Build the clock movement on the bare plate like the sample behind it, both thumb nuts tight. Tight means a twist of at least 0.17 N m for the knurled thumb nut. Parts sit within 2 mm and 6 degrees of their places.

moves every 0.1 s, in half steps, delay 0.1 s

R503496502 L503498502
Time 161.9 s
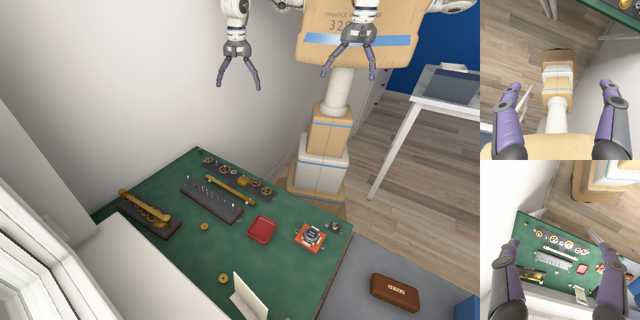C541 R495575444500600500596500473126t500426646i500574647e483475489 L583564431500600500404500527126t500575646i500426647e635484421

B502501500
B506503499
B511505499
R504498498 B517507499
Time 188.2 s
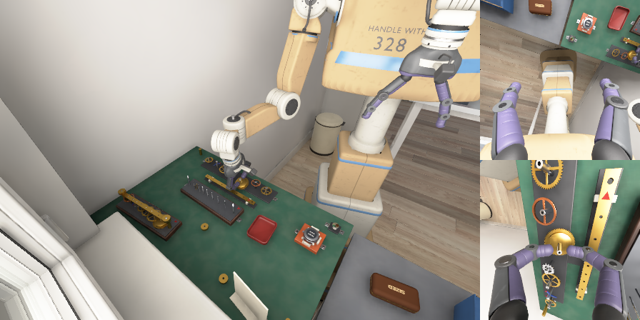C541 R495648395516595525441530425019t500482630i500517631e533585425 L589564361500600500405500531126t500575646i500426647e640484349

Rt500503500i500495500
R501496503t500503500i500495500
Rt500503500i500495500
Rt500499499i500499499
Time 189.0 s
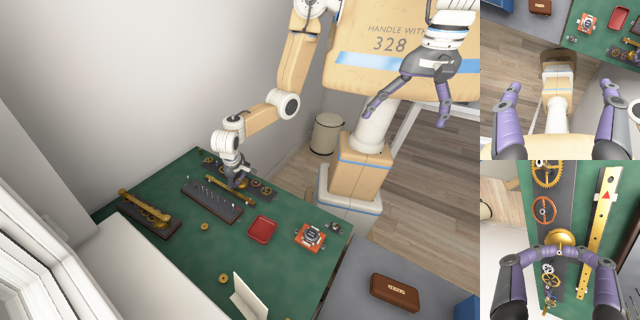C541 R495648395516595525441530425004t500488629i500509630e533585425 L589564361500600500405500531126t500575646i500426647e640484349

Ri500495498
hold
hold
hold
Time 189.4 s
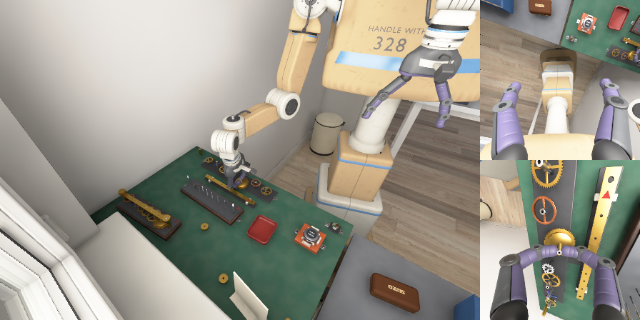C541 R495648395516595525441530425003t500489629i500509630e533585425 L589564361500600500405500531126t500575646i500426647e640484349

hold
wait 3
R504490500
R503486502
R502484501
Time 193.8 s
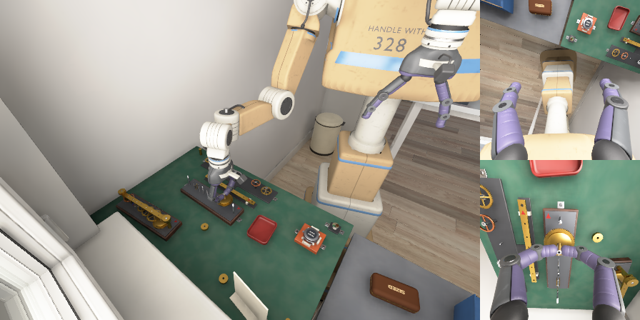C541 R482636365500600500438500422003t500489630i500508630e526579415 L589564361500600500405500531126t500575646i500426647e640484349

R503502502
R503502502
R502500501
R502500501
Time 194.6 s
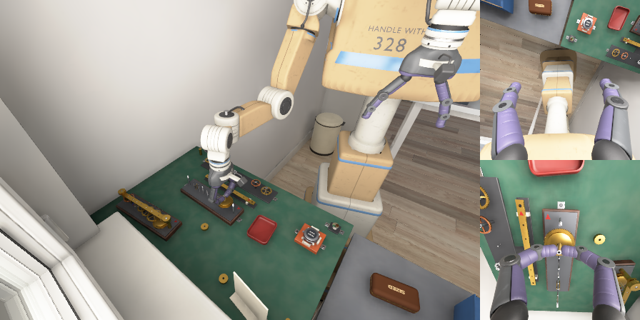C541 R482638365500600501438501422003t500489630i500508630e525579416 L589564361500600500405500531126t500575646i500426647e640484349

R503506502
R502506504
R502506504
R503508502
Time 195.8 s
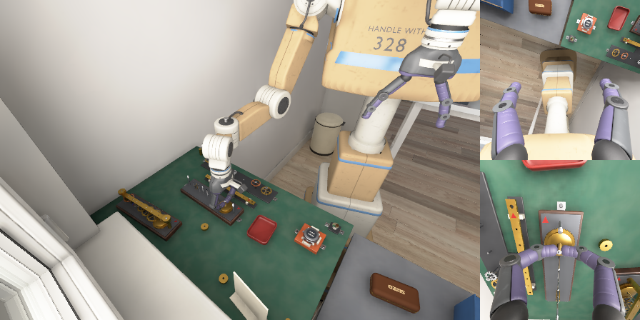C541 R482645365500600501438501422003t500489630i500508630e523579417 L589564361500600500405500531126t500575646i500426647e640484349

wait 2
R503500502i500496498
Rt500501500i500498500
R503498502t500499500i500501500
Rt500496500i500503500
Rt500494501i500505500
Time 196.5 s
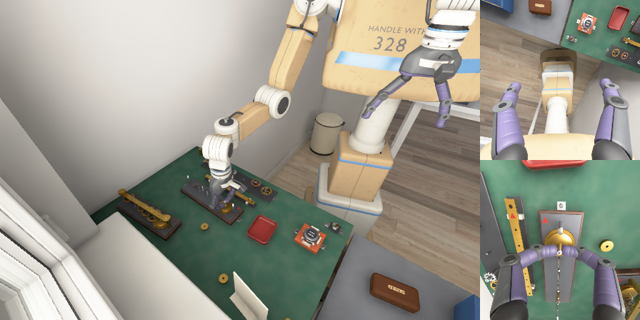C541 R482645365500600501438500422004t500489629i500509630e523579418 L589564361500600500405500531126t500575646i500426647e640484349

Rt500484500i500518500
R502494501t500483500i500521500
Ri500516500
hold
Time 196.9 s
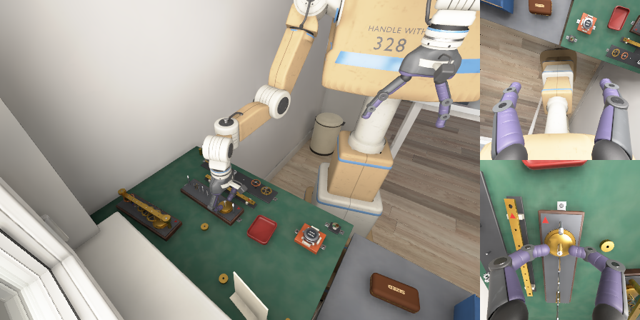C541 R482646366500600501438501422034t500473630i500524631e523579418 L589564361500600500405500531126t500575646i500426647e640484349

hold
hold
hold
R503494502
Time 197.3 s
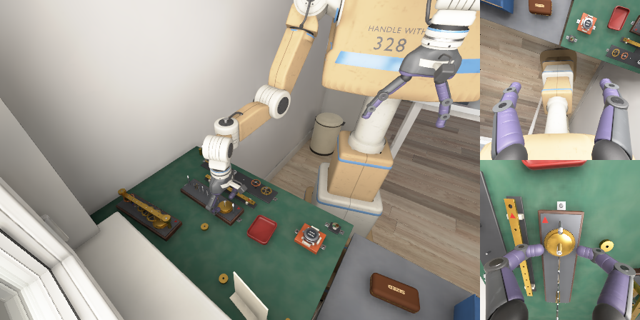C541 R482646365500600500438501422047t500468630i500532630e523579418 L589564361500600500405500531126t500575646i500426647e640484349

R503484502
R503474502
R503474502
R503478502
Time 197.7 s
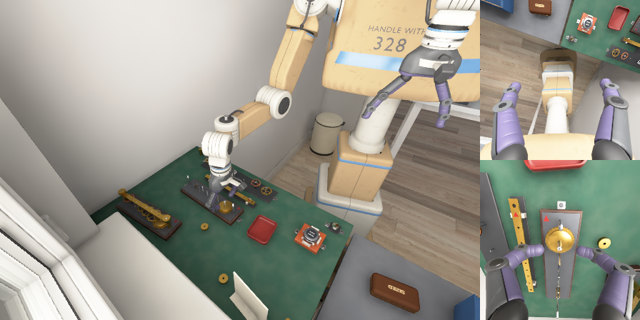C541 R482642366500600500438500422047t500468630i500532630e524579417 L589564361500600500405500531126t500575646i500426647e640484349

R502470508
R501460520
R502466542
R500478559500500500500
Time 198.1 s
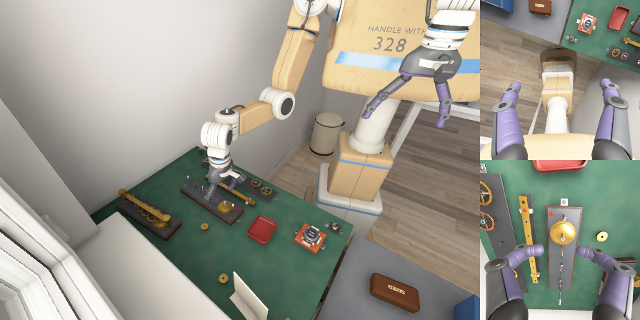C541 R482636369500600500438500422047t500468630i500532630e527580417 L589564361500600500405500531126t500575646i500426647e640484349

R499488575
R498494589e529514518
R499496594500498500500
R498498592
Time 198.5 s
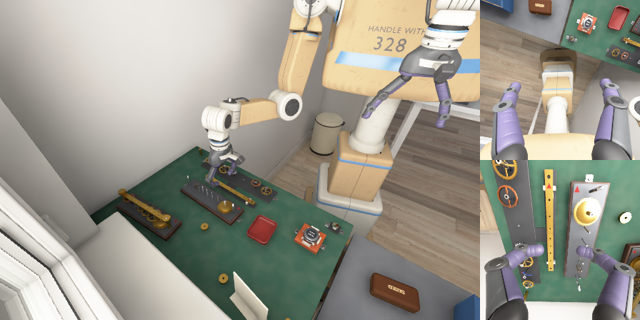C541 R481634383500600499438499422047t500468630i500532630e534584421 L589564361500600500405500531126t500575646i500426647e640484349

R498504592
R498512589
R499524580
R499536568
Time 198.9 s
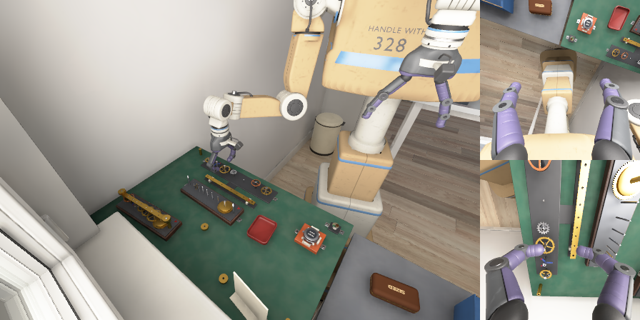C541 R479637405500600499438499421047t500468630i500532630e540586425 L589564361500600500405500531126t500575646i500426647e640484349

R499546549
R499548531
R502542515
R504530505
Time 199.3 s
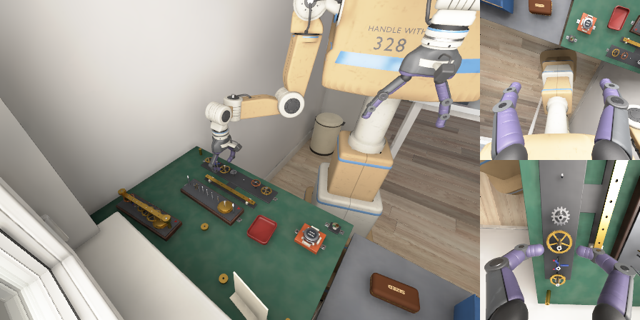C541 R479647414500600500438500421047t500468630i500532630e540588434 L589564361500600500405500531126t500575646i500426647e640484349

R503520502
R502510501
hold
R502498501
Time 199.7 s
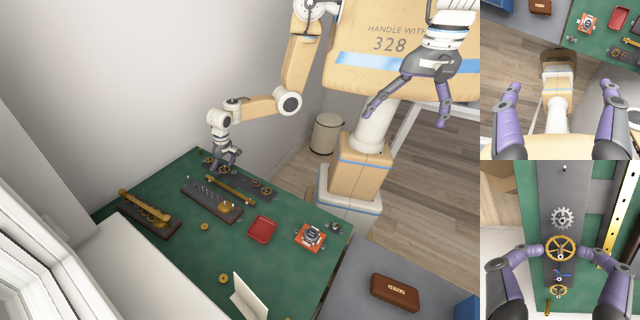C541 R479652415500600500438500421047t500468630i500532630e539588439 L589564361500600500405500531126t500575646i500426647e640484349

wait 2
R503494499t500504500i500495500
hold
Rt500507500i500495500
R503496499t500501500i500499500
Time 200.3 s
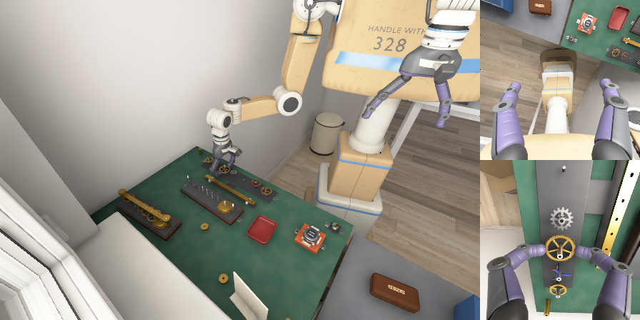C541 R479652414500600500438500421042t500471630i500529631e539588439 L589564361500600500405500531126t500575646i500426647e640484349

Rt500502499i500496498
Rt500503499i500494498
hold
R502496501t500504499
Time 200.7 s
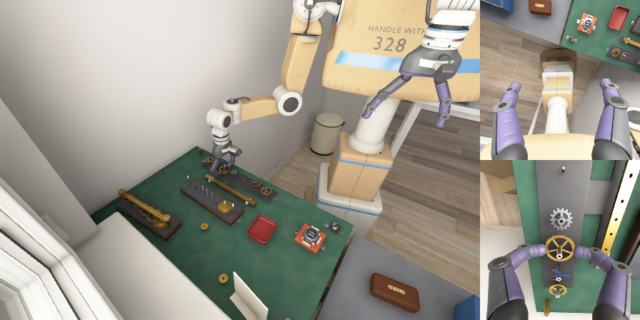C541 R479652414500600500438500421039t500472630i500528630e539588438 L589564361500600500405500531126t500575646i500426647e640484349

hold
hold
R502490501
R502480501
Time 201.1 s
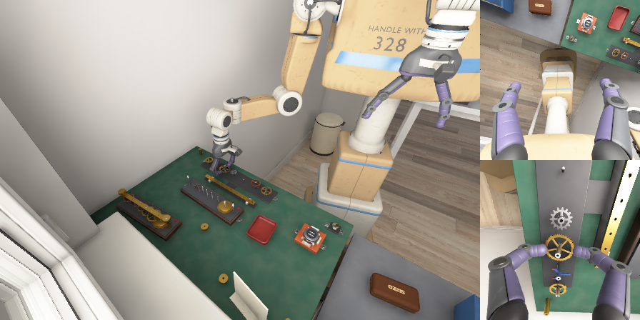C541 R479651414500600500438500421038t500473630i500527630e539588438 L589564361500600500405500531126t500575646i500426647e640484349

R503464499
R504450498i500498500
R503442492
R500444478
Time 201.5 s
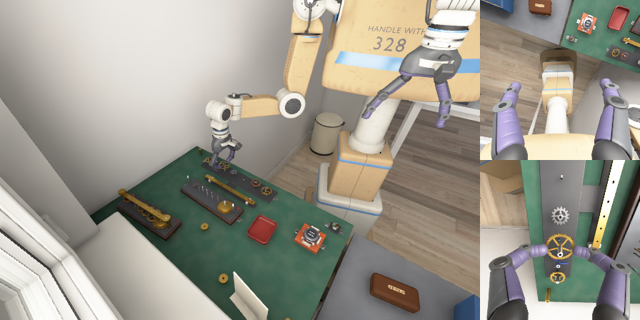C541 R479643414500600499438499421036t500474630i500526630e541588433 L589564361500600500405500531126t500575646i500426647e640484349

R499458457i500496499
R497474434i500497499
R493486417
R494494406i500498499
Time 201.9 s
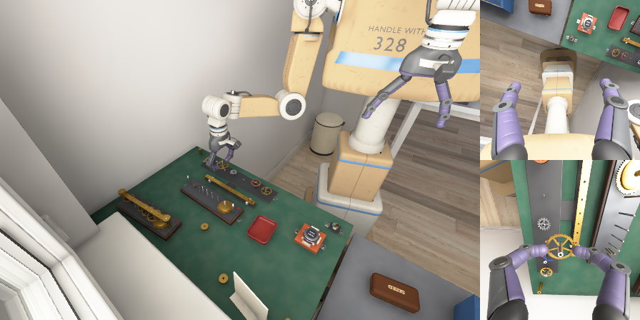C541 R478636402500600500438500421036t500474630i500526630e539586426 L589564361500600500405500531126t500575646i500426647e640484349

R494496401
R494496401
R494496409i500497499
R496498424499502502500i500496499
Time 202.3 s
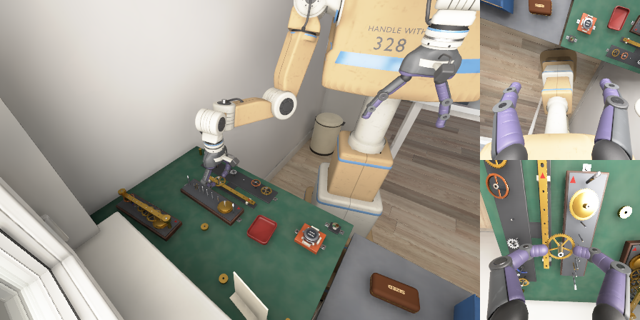C541 R476636380500600501438501421036t500474629i500527630e529583422 L589564361500600500405500531126t500575646i500426647e640484349

R499500450t500502499
R501502472t500503499i500495498
R501504487t500502500i500496499
R502504497t500501500i500498499
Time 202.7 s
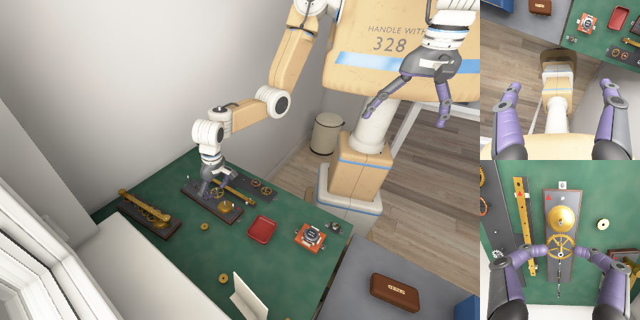C541 R476637370500600501438500422036t500474630i500527630e523579418 L589564361500600500405500531126t500575646i500426647e640484349

hold
hold
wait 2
R503496502
R505498503
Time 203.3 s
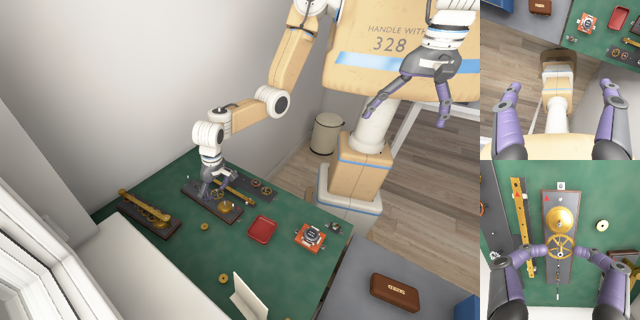C541 R476638370500600500438500422036t500474630i500526630e523579418 L589564361500600500405500531126t500575646i500426647e640484349

R505500503
R503500502
R502500501
R502502501
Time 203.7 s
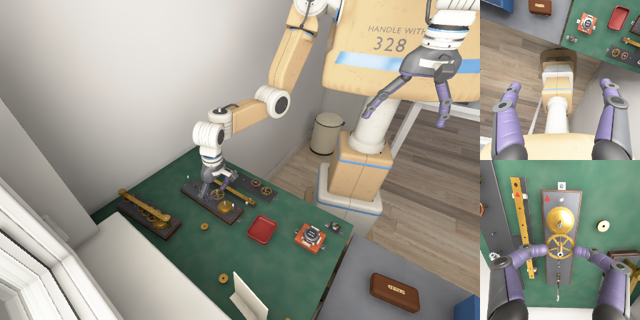C541 R476638370500600500438500422036t500474630i500526630e523579418 L589564361500600500405500531126t500575646i500426647e640484349

R503502502
R503504502
R502494501
hold
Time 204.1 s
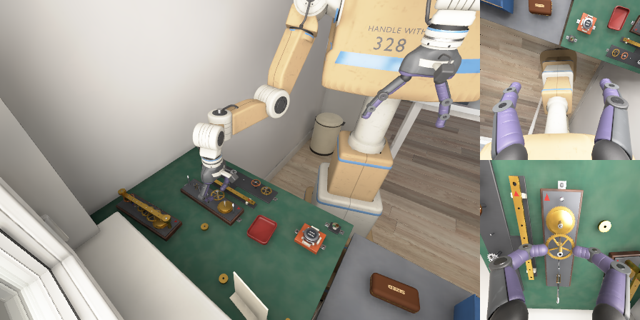C541 R476639370500600500438500422036t500474630i500526630e522579418 L589564361500600500405500531126t500575646i500426647e640484349

hold
hold
hold
hold
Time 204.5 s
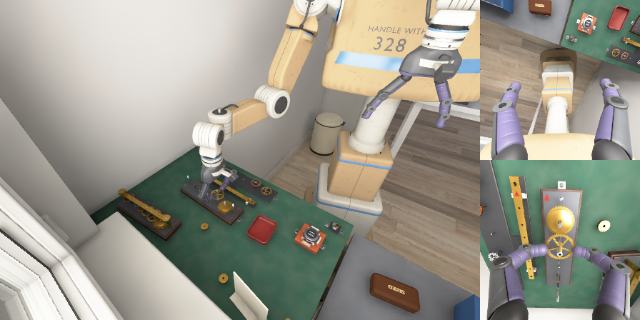C541 R476639370500600500438500422036t500473630i500526630e523579418 L589564361500600500405500531126t500575646i500426647e640484349

R503490502
R503486502
hold
hold
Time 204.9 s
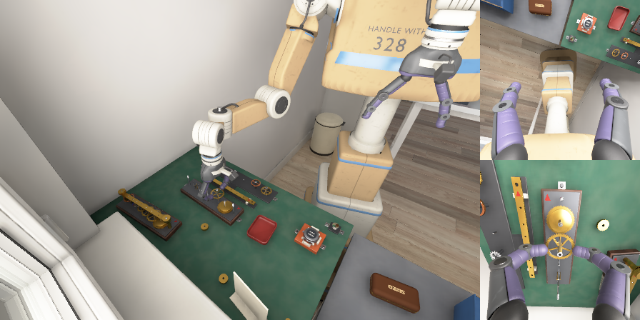C541 R476637370500600500438500422036t500473630i500526630e523579418 L589564361500600500405500531126t500575646i500426647e640484349

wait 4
R502500501
R502502501
R503502502
R503502502
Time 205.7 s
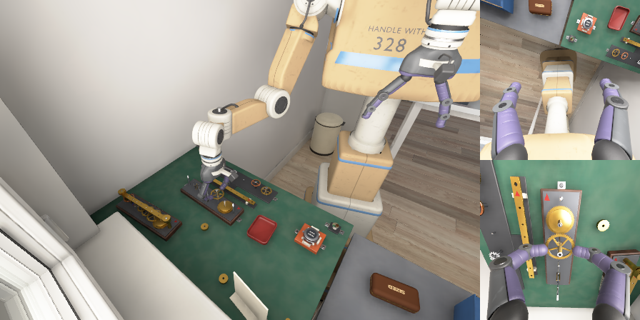C541 R476638370500600500438500422036t500473630i500526630e523579418 L589564361500600500405500531126t500575646i500426647e640484349

R503502502
R503502502
R503504502
R502506501
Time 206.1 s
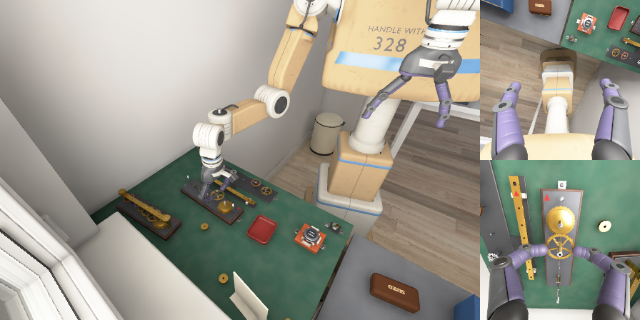C541 R476639370500600500438500422036t500473630i500526630e522579418 L589564361500600500405500531126t500575646i500426647e640484349

R502506501
R503506502
R503508502
R503508502
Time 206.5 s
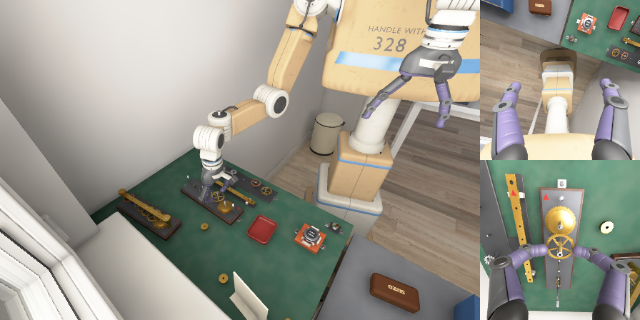C541 R476642370500600500438500422036t500473630i500526630e522579419 L589564361500600500405500531126t500575646i500426647e640484349

R503506502
R503506499
R502506501
R503506502
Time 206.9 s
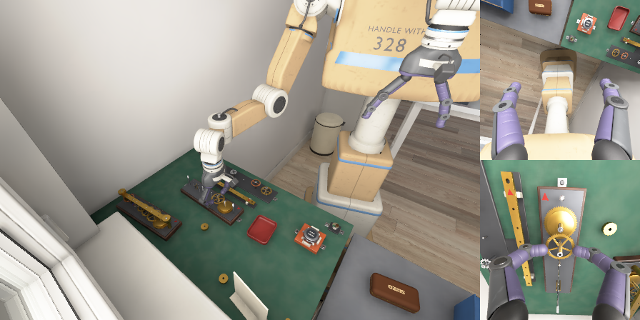C541 R476644370500600500438500422036t500473630i500526630e521579419 L589564361500600500405500531126t500575646i500426647e640484349

R503506502
R502506501
R502506501
R503504502
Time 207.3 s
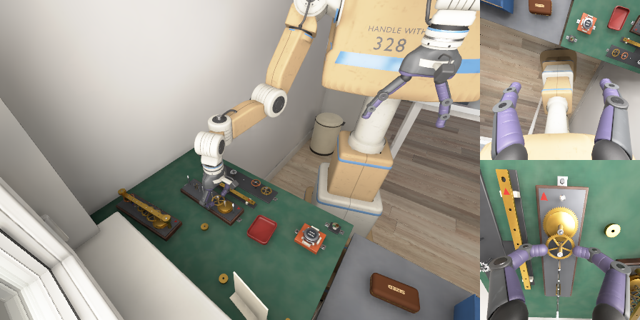C541 R476646370500600500438500422036t500474630i500526630e520579420 L589564361500600500405500531126t500575646i500426647e640484349

hold
R502496501
R502496501
hold
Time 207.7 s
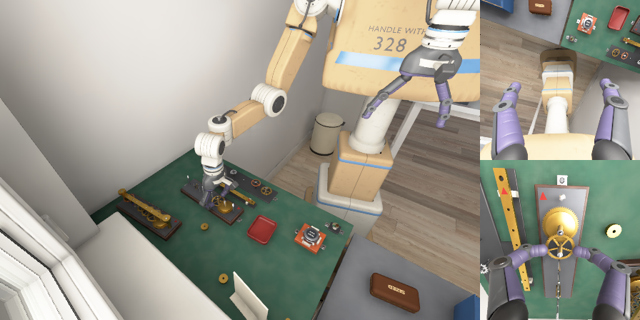C541 R476647370500600500438500422036t500473630i500526630e520579420 L589564361500600500405500531126t500575646i500426647e640484349

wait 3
Rt500502499i500499501
Rt500501499i500499500
R504496500t500499500i500501500
Rt500497500i500503500
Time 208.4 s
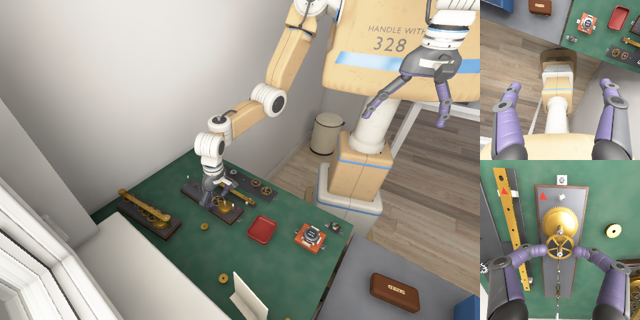C541 R475647370500600500438500422036t500473630i500526630e520579420 L589564361500600500405500531126t500575646i500426647e640484349

R503496502t500495501i500505500
Rt500496500
hold
hold
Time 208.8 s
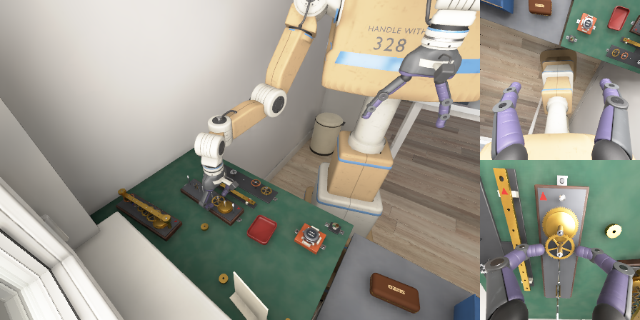C541 R476647370500600500438500422046t500468630i500531630e520579420 L589564361500600500405500531126t500575646i500426647e640484349

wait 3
R502490501
R503482502
R511470502
R518456505
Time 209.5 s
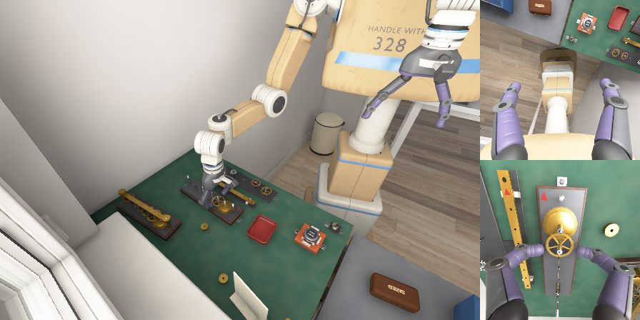C541 R476645371500600500438500422046t500468630i500531630e521579420 L589564361500600500405500531126t500575646i500426647e640484349

R538456510
R559468519
R578484526
R593492529
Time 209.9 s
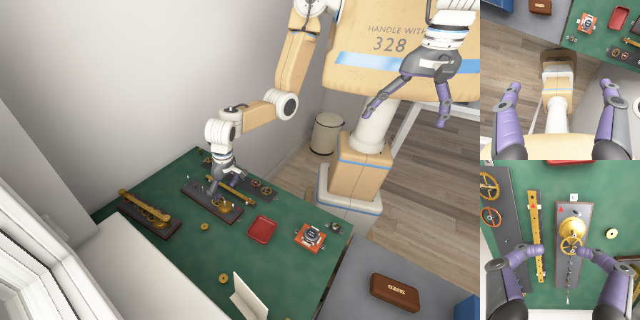C541 R485637373499600499438499422046t500468630i500531630e530583420 L589564361500600500405500531126t500575646i500426647e640484349

R602496530501500498500
R604498531
R598504529
R584512525
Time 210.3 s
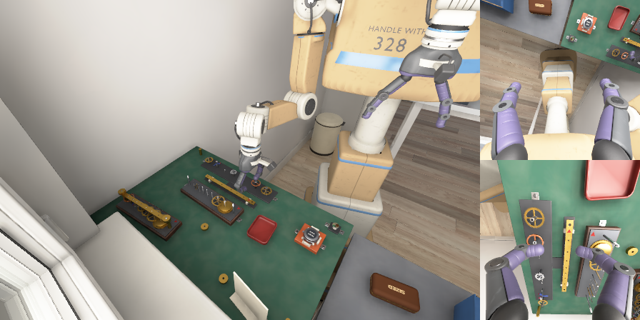C541 R506637380499600499438499422046t500468630i500531630e548587428 L589564361500600500405500531126t500575646i500426647e640484349

R564526519
R541540514
R522544510
R510540504
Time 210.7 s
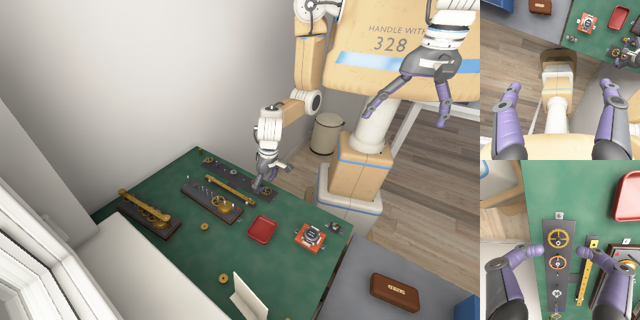C541 R517644384500600500438500422046t500468630i500531630e555588437 L589564361500600500405500531126t500575646i500426647e640484349

R504530500
R503518502
R503506502
R502500501
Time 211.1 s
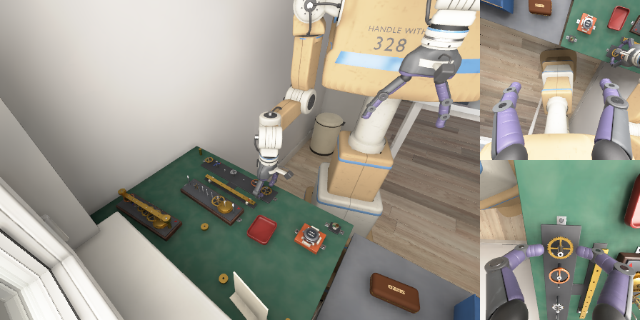C541 R518651384500600500438500422046t500468630i500531630e552589441 L589564361500600500405500531126t500575646i500426647e640484349

hold
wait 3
Rt500504500i500496500
R502496501
Rt500507500i500496500
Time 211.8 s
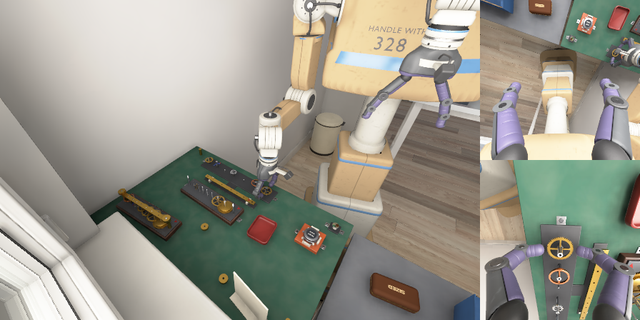C541 R518651384500600500438500422044t500469630i500530630e552589441 L589564361500600500405500531126t500575646i500426647e640484349

Ri500496500
Ri500496500
Rt500497500i500496500
Rt500499499i500498499
